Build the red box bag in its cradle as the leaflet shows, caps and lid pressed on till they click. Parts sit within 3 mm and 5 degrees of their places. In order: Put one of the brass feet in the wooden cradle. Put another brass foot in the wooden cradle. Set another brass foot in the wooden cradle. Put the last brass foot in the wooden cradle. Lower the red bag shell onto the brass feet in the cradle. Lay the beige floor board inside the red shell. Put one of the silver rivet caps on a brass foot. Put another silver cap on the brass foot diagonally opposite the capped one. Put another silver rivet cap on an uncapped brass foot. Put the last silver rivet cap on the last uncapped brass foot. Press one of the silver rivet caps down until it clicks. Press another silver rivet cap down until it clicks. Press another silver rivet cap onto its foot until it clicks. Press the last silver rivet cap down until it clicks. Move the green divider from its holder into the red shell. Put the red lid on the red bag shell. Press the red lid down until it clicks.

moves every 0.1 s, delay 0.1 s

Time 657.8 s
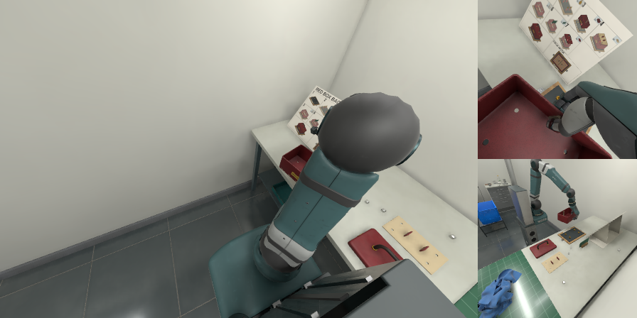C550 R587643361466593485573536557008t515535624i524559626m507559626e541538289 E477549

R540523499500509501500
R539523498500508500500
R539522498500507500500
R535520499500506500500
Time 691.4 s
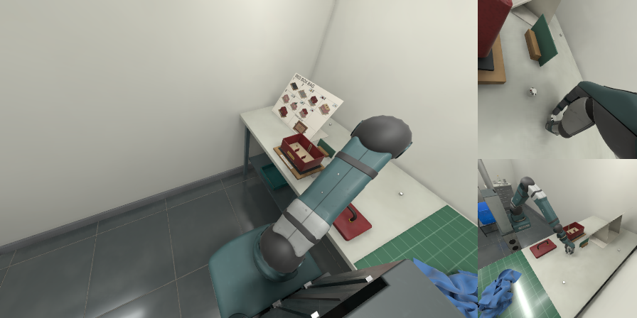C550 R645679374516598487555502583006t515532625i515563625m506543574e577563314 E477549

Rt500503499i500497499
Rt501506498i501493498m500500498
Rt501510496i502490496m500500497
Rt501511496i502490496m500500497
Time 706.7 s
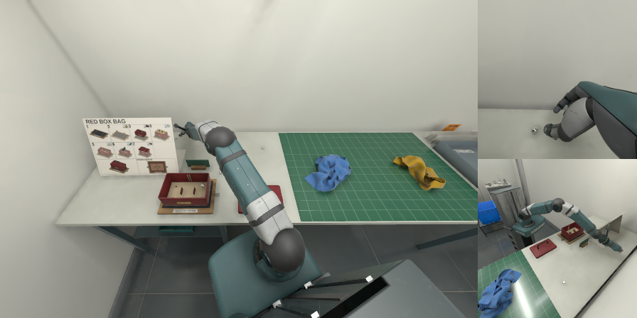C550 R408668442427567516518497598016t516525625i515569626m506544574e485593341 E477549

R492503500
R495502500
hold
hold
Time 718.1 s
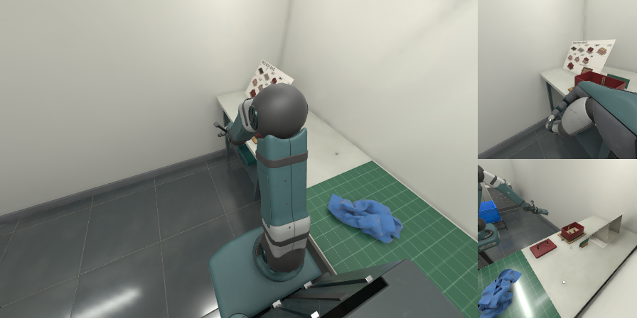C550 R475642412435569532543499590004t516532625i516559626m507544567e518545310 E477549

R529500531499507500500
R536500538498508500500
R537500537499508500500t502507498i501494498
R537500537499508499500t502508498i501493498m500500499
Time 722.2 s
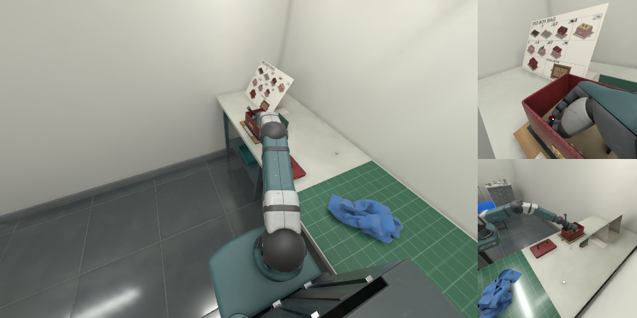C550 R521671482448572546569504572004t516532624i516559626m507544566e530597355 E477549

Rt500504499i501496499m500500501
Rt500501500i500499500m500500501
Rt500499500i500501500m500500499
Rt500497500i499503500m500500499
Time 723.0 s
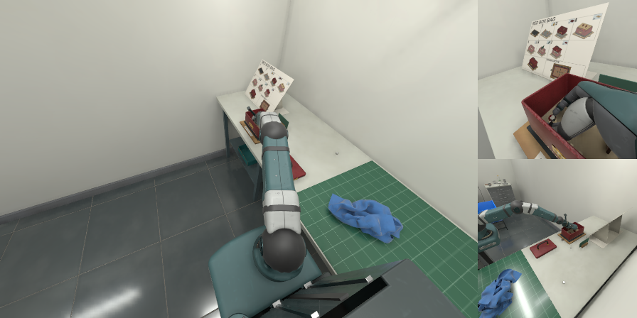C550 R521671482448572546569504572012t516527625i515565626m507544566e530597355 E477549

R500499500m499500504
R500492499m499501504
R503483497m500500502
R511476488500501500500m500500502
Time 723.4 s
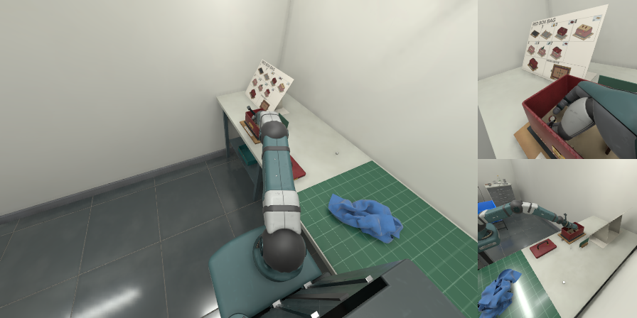C550 R521669482448572546569504572012t515528625i515566626m506545571e530596355 E477549

R518472479500503500500t500497500i500503500m500500502
R518464479
R515458484500502499500m500500502
R520461486498501497500
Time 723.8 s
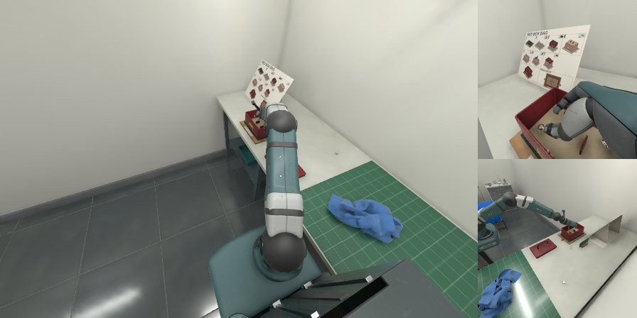C550 R528656475450572548571503570015t515526625i515568626m506545573e532582349 E477549

R529467484497500494500m500499501
R538478480495499492500
R543489476494499491500
R546497475494499490500
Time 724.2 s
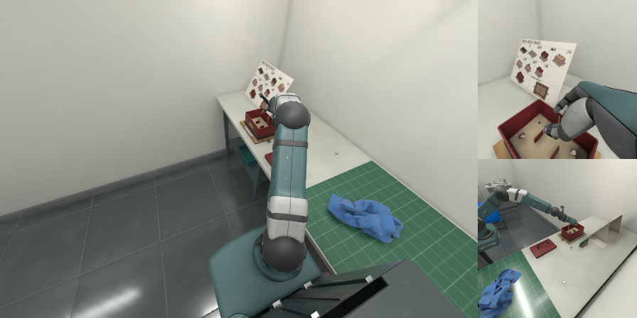C550 R541644467457579544571500570016t515526625i515569626m506544574e536571342 E477549

R548499475494499490500
R548499475494499490500
R548499475494499491500
R548499475493499491500
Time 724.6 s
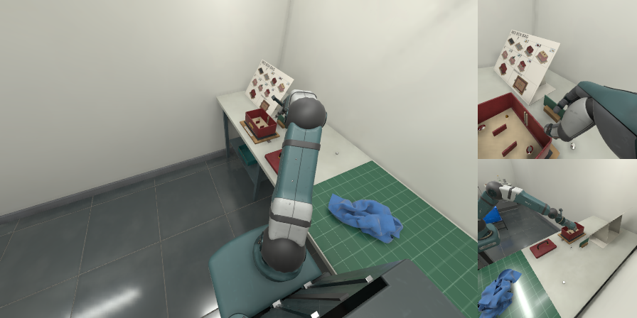C550 R561644456468587537570496571016t515526625i515569626m506544574e542565336 E477549

R548499475493499492500
R548499475493499492500
R547500475493498492500
R548500475492498493500
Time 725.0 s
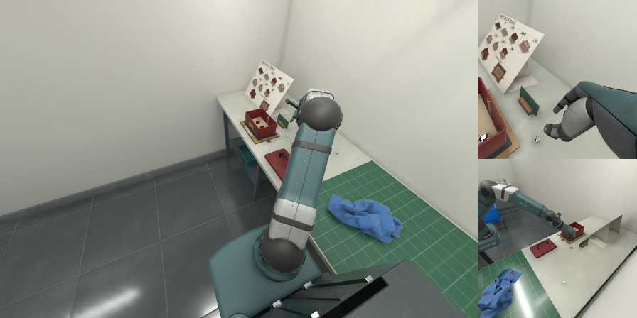C550 R582644446478593528568494573016t515526625i515569626m506544574e549562332 E477549

R548499475492498493500
R549499475492498493500
R549499474492498494500
R549500474492498494500
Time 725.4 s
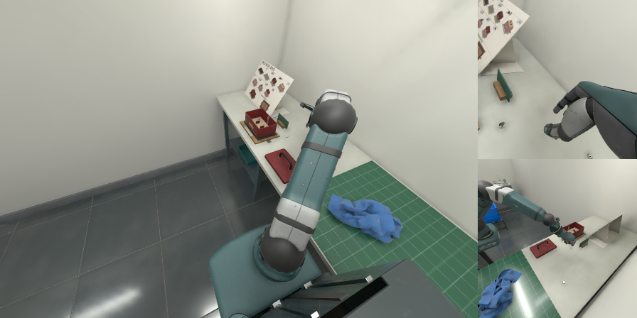C550 R602644436487598516565496576016t515526625i515569626m506544574e556562329 E477549

R548500475493498495500
R548500475493498495500
R549500474492498495500
R549500474492497496500
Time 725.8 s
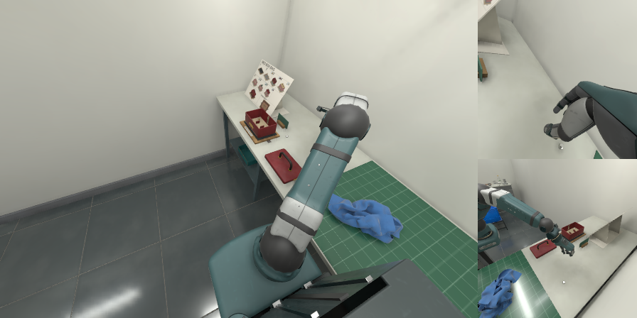C550 R622644425494600505563499578016t515526625i515569626m506544574e563564327 E477549

R548503475492497496500
R546510476492497496500
R542520478493497497500
R530535484495498498500
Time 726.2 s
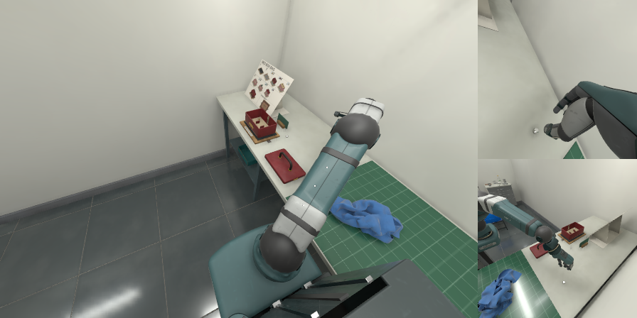C550 R642646415500600494559505580016t515526625i515569626m506544574e572570327 E477549

R517545491
R507542496
R502532498
R500522499
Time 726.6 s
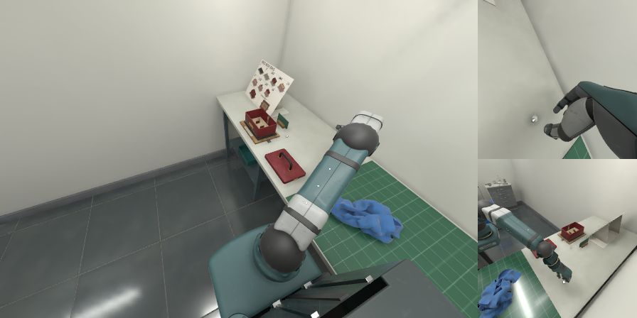C550 R649663411501600490559507581016t515526625i515569626m506544574e578578329 E477549

R500514500
R500509500
R500505500
hold
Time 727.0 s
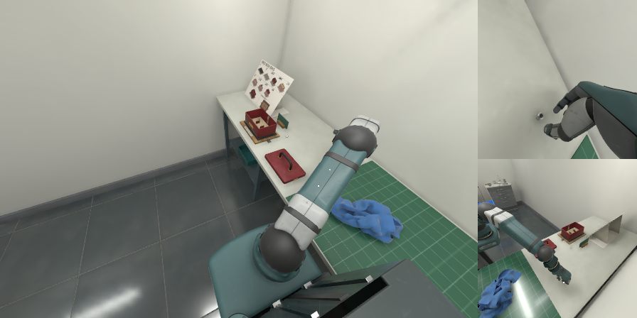C550 R649669411501600490559507581016t515526625i515569626m506544574e579581330 E477549

hold
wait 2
R498511504500499500500
R496521508
R497521508500499500500
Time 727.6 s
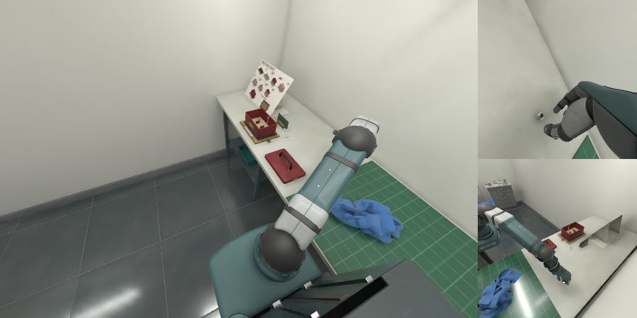C550 R648670412502600490558507581016t515526625i515569626m506544574e580582331 E477549

R498513504500499500500
R498509501
R498507501
R499505501
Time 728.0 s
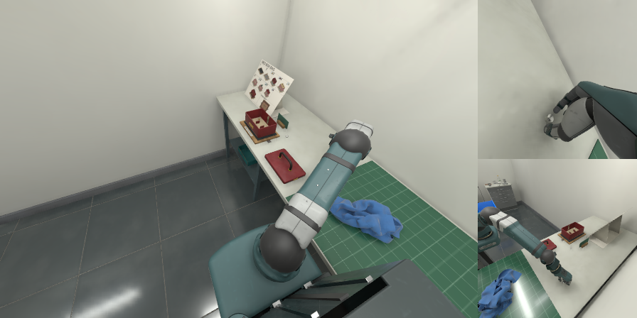C550 R647677414502600490557507582016t515526625i515569626m506544574e580587333 E477549

hold
R500501500
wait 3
R500500500t500506500i500494500
hold
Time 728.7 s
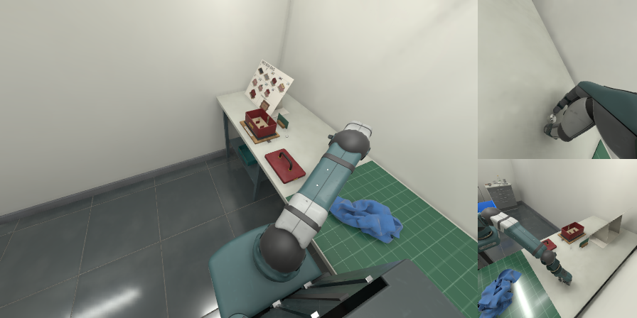C550 R647678414502600490557507582015t515526625i515568626m506544574e580587333 E477549

Rt500506500i500493500
Rt500505500i501493500
Rt500505500i501493500
Rt500501499i501496499
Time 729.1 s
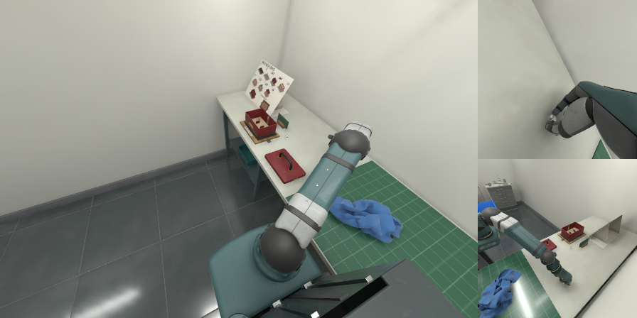C550 R647678414502600490557507582005t515532625i516561626m506544574e580587333 E477549

Rt500505498i501493497m500500499
Rt501510497i501490496m500500497
Rt501512496i501490496
Rm500500497
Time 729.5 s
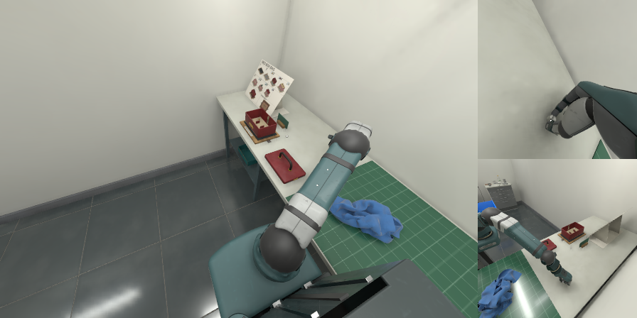C550 R647679414502600490557507582004t515532624i516558625m506544573e580587333 E477549

Rm500500497
Rm500500497
hold
R500497499i502489497m500500497
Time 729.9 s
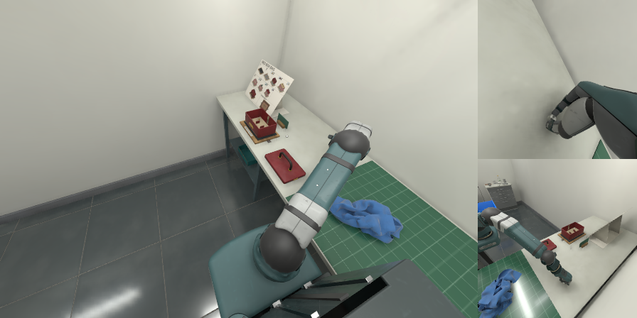C550 R647679414502600490557507582003t516533624i516559625m506544569e580587333 E477549

R500487498
R500476494
R501473480500502500500m500500497
R502476465499504501500
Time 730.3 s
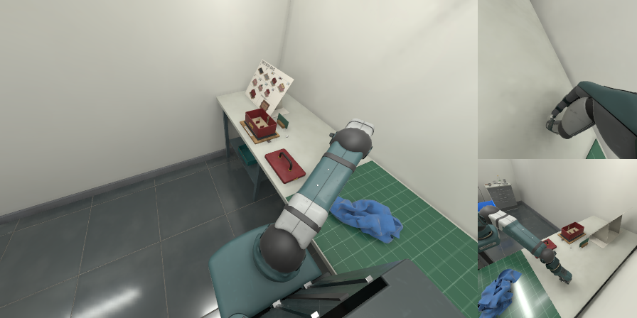C550 R647674413502600490557507582003t516533624i516559626m506544566e580584331 E477549

R503479455499505501500
R503482452499506501500m500501498
R503483452499506501500
R503483452499506501500
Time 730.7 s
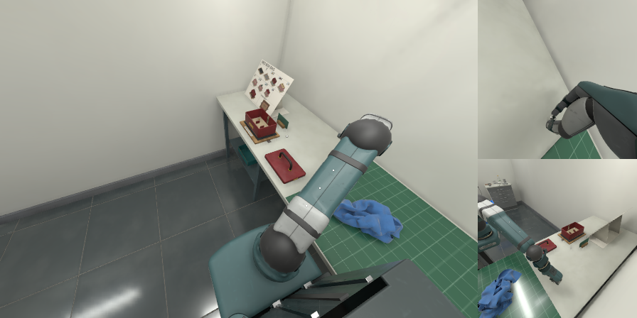C550 R648665396500599490563508577003t516533624i516559626m507544564e577570322 E477549

R504483452499506501500
R504483452499507501500
R504483451499507501500
R504483451499507501500
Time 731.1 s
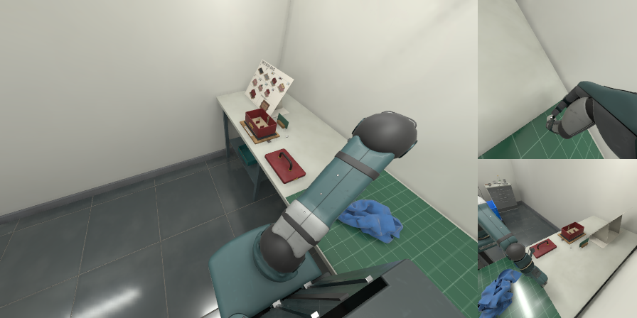C550 R650657377499599489570509571004t516533624i516559626m507545563e574559310 E477549

R504482451499507501500
R504482451499508501500
R504483451499508501500
R504483451499508501500
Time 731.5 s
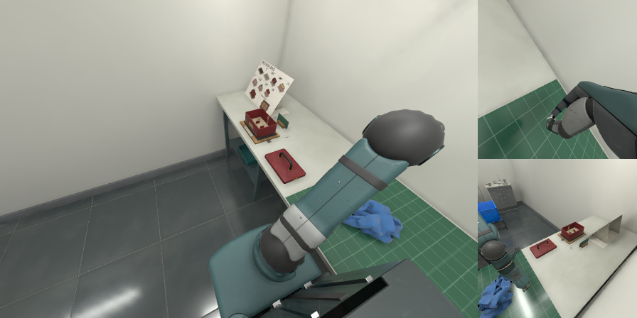C550 R651650357497599489577510563004t516533624i516559626m507545563e569550300 E477549

R505483451499508501500
R504484454499508501500
R503490470499505501500
R502496488
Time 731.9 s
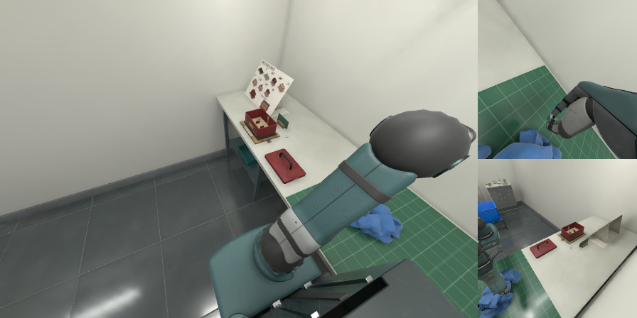C550 R652643337494599488584511553004t516533624i516559626m507545563e564545291 E477549

hold
hold
R500500499 B500500502
B500500511
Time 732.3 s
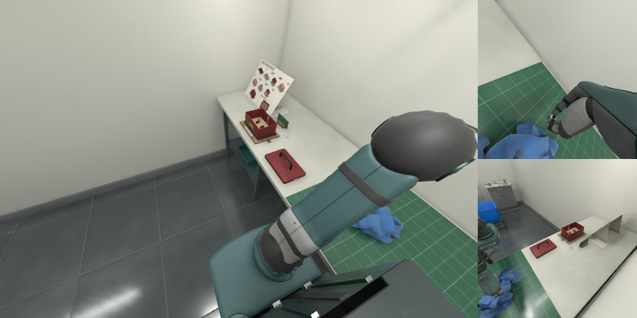C550 R653642334494599488585512552004t516533624i516559626m507545563e563545289 E477549

B500500529
B500500545
R499500501 B500500552
B500500546
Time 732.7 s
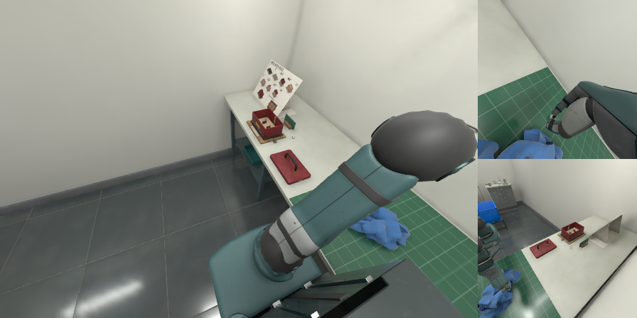C550 R653642334494599488585512552004t516533624i516559626m507545563e563545289 E477549

B500500531
R500500499t502510498
R501500499 B504500500
B508500497
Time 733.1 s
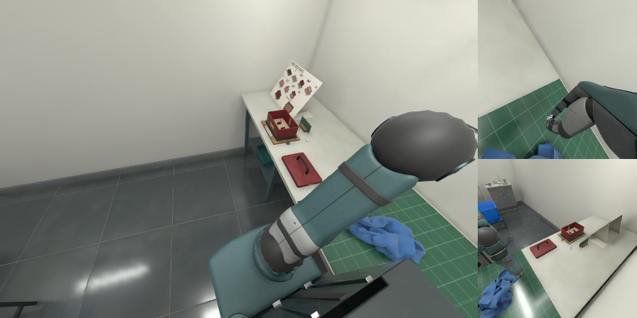C550 R653642334494599488585512552004t516533624i516559626m507545563e563545289 E477549

B514500499
B519500500
B524500500
B528500500
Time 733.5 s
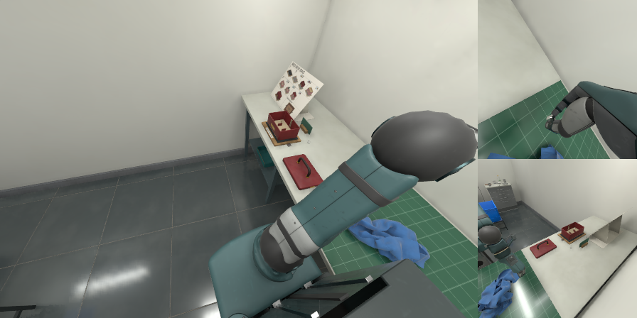C550 R653642334494599488585512552004t516533625i516559626m507545563e563545290 E477549

B533500500
B537500500
B542500500
B546500500
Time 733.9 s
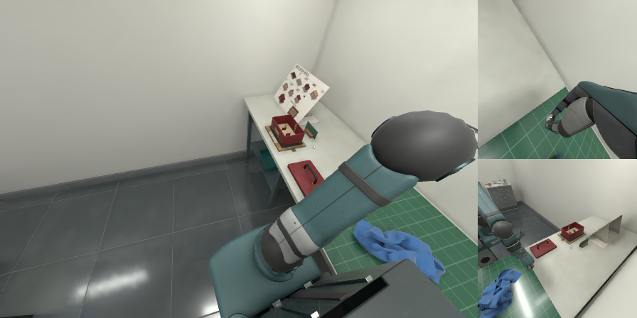C550 R653642334494599488585512552004t516533625i516559626m507545563e563545290 E477549

B550500500
B554500500
B558500500
B561500500
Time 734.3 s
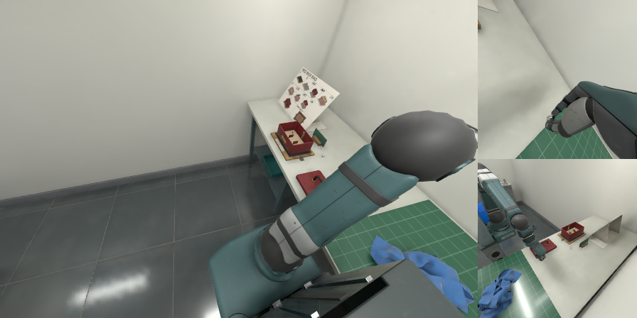C550 R653642334494599488585512552004t516533625i516559626m507545563e563545290 E477549

B563500500
B566500500
B569500500
B572500501
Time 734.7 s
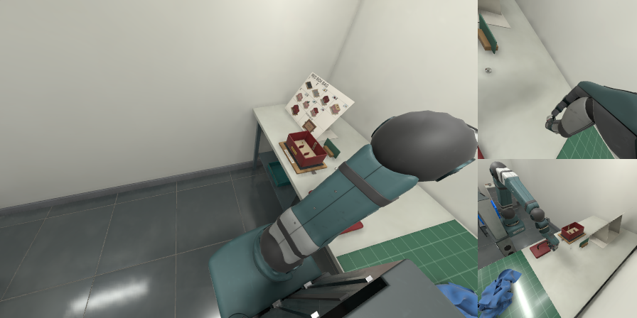C550 R653642334494599488585512552004t516533625i516559626m507545563e563545290 E477549

B573500501
B574500500
B575500500
B577500500
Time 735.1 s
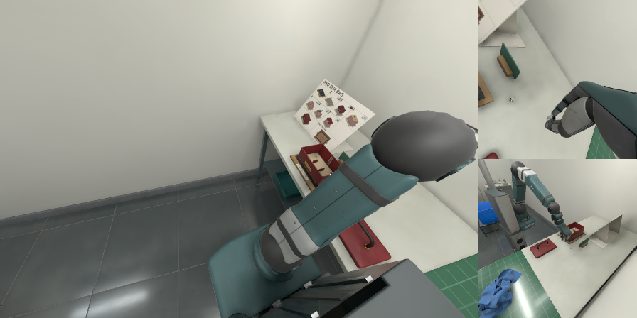C550 R653642334494599488585512552004t516533625i516559626m507545563e563545289 E477549

B577500500
B578500500
B577500500
B577500500
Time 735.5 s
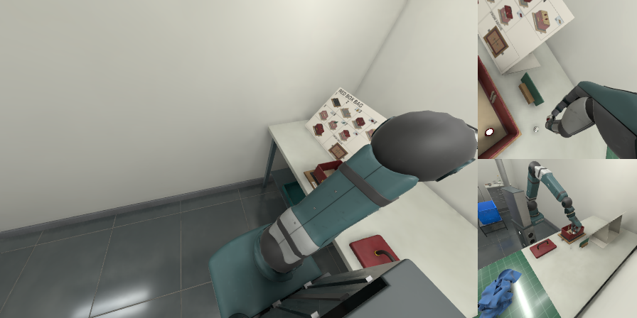C550 R653642334494599488585512552004t516533625i516559626m507545563e563545289 E477549

Rt500510497 B576500500
B575500500
B573500500
B572500501
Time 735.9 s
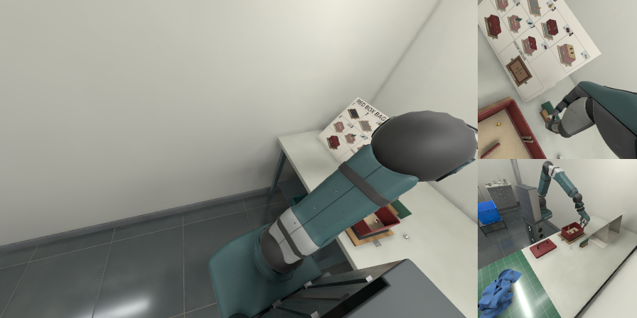C550 R653642334494599488585512552004t516533624i516559626m507545563e563545289 E477549

B570500501
B568500500
B565500500
B562500500
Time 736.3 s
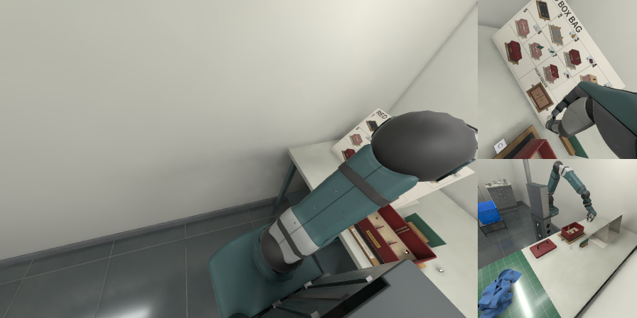C550 R653642334494599488585512552004t516533624i516559626m507545563e563545289 E477549

B558500500
B555500500
B551500500
B547500500
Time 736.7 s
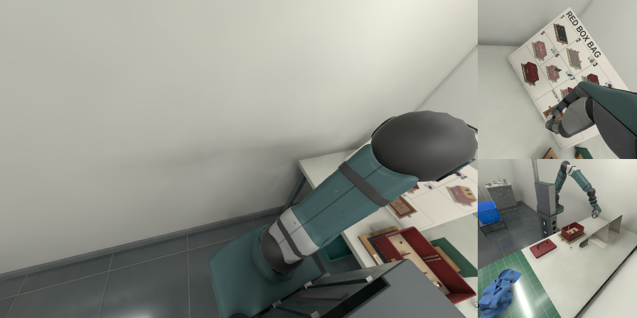C550 R653642334494599488585512552004t516533624i516559626m507545563e563545289 E477549

B543500500
B539500500
B535500500
B530500500
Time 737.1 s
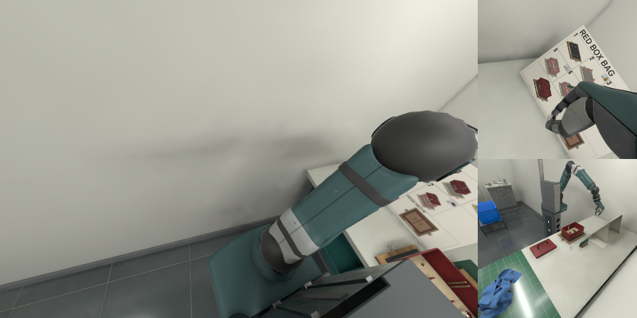C550 R653642334494599488585512552004t516533624i516559626m507545563e563545289 E477549

B526500500
B520500500
B515500500
B510500500
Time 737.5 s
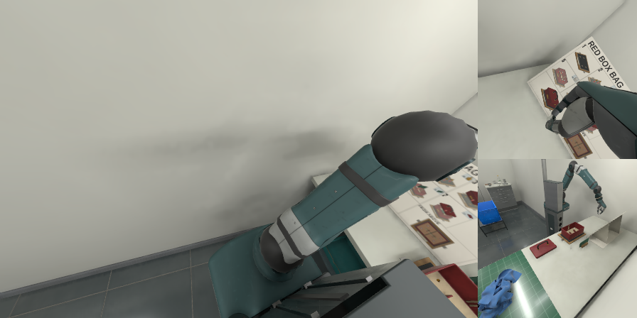C550 R653642334494599488585512552004t516533624i516559626m507545563e563545289 E477549

B506500500
B502500497
B500500488
B499500474
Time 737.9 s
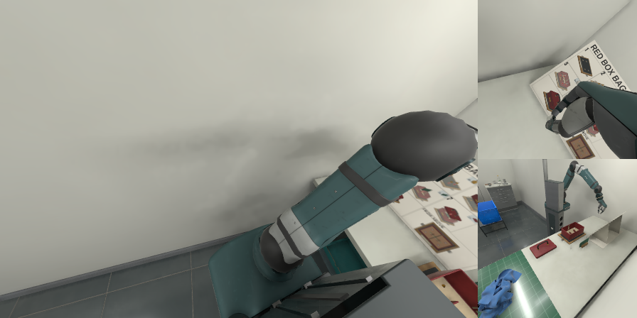C550 R653642334494599488585512552004t516533624i516559626m507545563e563545289 E477549

R500500499 B500500460
B500500449
R500500500500501500500 B500500440
R500500500 B500500432
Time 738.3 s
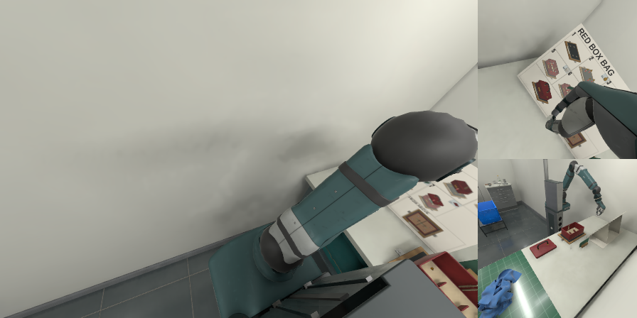C550 R653642334494599488585512552004t516533624i516559626m507545563e563545289 E477549

B500500426
R500499499500500500500 B500500422
B500500421
B500500422
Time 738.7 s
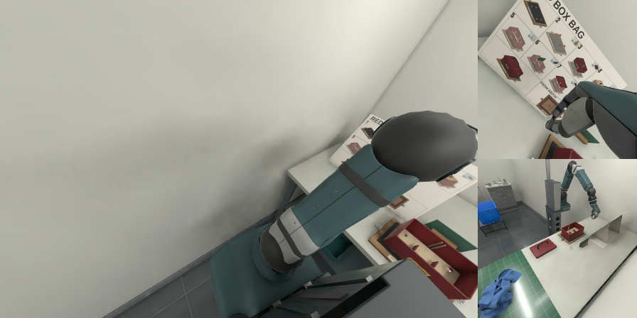C550 R653642333493599488585512551004t516533624i516559626m507545563e563545289 E477549

B500500425
B500500430
R500500500 B500500438
B500500447
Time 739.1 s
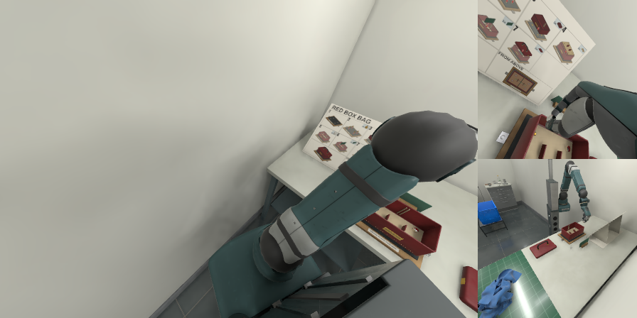C550 R653642333493599488585512551004t516533624i516559626m507545563e563545289 E477549

B500500458
R500500501 B500500470
B500500484
R499500501
